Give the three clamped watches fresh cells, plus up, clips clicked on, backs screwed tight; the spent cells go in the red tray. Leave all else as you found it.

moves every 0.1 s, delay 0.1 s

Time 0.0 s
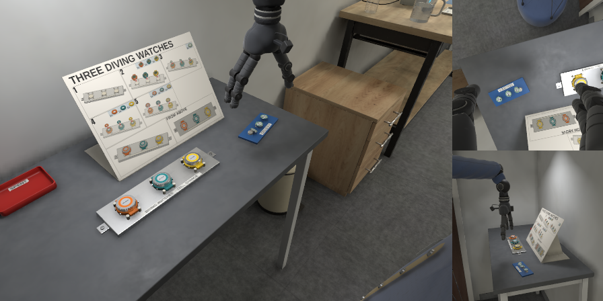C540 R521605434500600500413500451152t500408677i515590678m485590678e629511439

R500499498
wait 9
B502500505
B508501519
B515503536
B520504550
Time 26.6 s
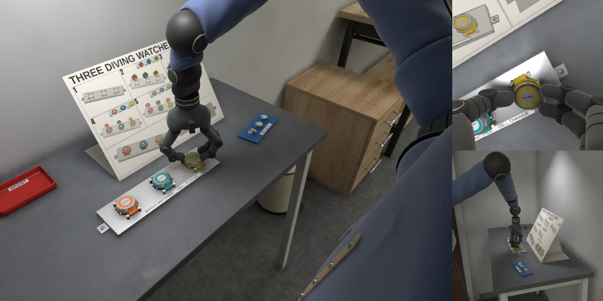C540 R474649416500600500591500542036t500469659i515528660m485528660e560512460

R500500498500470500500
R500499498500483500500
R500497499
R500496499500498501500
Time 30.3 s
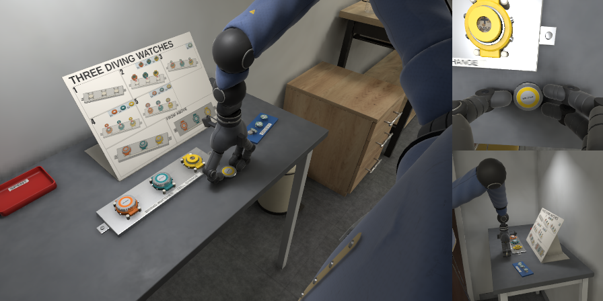C540 R499657410500600500568500573044t500466659i515532660m485532660e576521467

hold
R500496499
R500493499500502500500
R500490499500509500500e505495498
R500488498500518500500e507498500
R499485498500531500500e510512506
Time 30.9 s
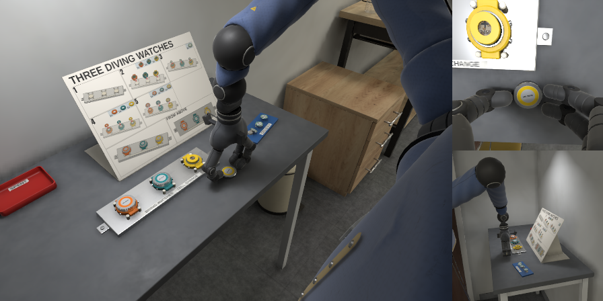C540 R499654410500600500574500567044t500466659i515532660m485532660e578519467

R499484499500542500500
R497484501500548500500
R494485500500549499500
R491486500500549499500e498496498
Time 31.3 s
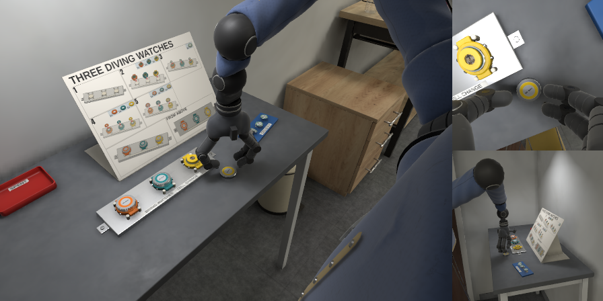C540 R498648410499600500599501511044t500466659i515532660m485532660e580521468

R489489501500548500500e498496498
R487491502500549500500e496491496
R485493503500549500500e492492495
R481495503500549500500e488497497
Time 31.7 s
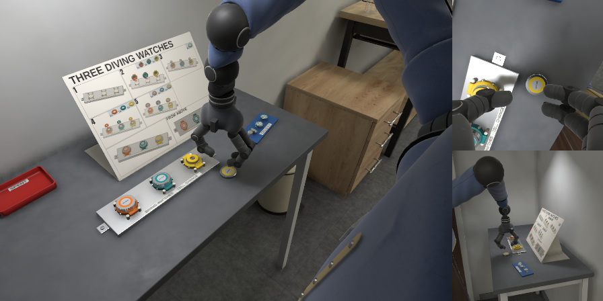C540 R493644411500600500582500442044t500466659i515532660m485532660e577517466

R476497504500551500500e485504500
R472498506500551500500e482506500
R473501506500551500500e481508500
R475501505500551500500e483509501
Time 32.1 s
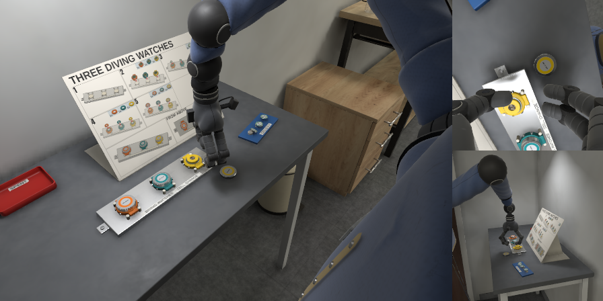C540 R483643414501600500521500402044t500466659i515532660m485532660e569518465

R481502503500550501500e487511502
R487503502501548501500e492511503
R492504501500541500500e494511503
R495505500500532500500e497511504
